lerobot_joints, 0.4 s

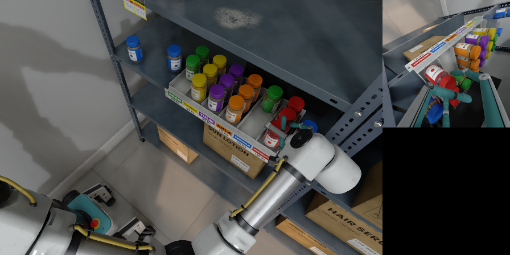R joints 30 48 4 85 80 -86 -32, 659 -465 885, 49 52 -70, 65 32 69, 79, tips 0 54 154, 22 12 199, -51 29 199. Torso joints 316. Base. Camera 182 -520 1573, 40 33 -85, 63 -77 0
{"j1.pos": 30.2, "j2.pos": 48.2, "j3.pos": 4.3, "j4.pos": 85.0, "j5.pos": 80.1, "j6.pos": -86.2, "j7.pos": -32.3, "grip.pos": 45, "thumb_x.pos": 0.0, "thumb_y.pos": 53.6, "thumb_z.pos": 154.0, "index_x.pos": 22.3, "index_y.pos": 11.6, "index_z.pos": 198.9, "middle_x.pos": -51.3, "middle_y.pos": 28.8, "middle_z.pos": 199.5, "t1.pos": 316.3, "forward.pos": 0.0, "left.pos": 0.0, "turn_left.pos": 0.0}

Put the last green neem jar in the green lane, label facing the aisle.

{"j1.pos": 28.8, "j2.pos": 48.2, "j3.pos": 5.6, "j4.pos": 87.5, "j5.pos": 79.6, "j6.pos": -85.1, "j7.pos": -29.5, "grip.pos": 47, "thumb_x.pos": 0.0, "thumb_y.pos": 53.7, "thumb_z.pos": 153.9, "index_x.pos": 25.1, "index_y.pos": 13.9, "index_z.pos": 199.9, "middle_x.pos": -52.3, "middle_y.pos": 30.1, "middle_z.pos": 199.2, "t1.pos": 316.3, "forward.pos": 0.0, "left.pos": 0.0, "turn_left.pos": 0.0}
